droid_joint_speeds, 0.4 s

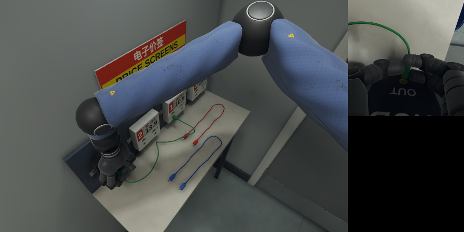R joints 105 19 -114 95 -70 11 67, 795 -28 893, 1 0 -100, -14 99 0, 1, tips 0 -14 159, 15 4 158, -15 15 161. Torso joints 660. Camera 428 76 1597, 46 -48 -75, -73 -69 0

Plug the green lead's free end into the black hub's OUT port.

[0.00, 0.03, 0.02, 0.10, -0.01, -0.03, 0.06, 1.00, 0.000, 0.000, 0.000, 0.000, 0.000, 0.000, 0.000, 0.000, 0.000, 0.000]
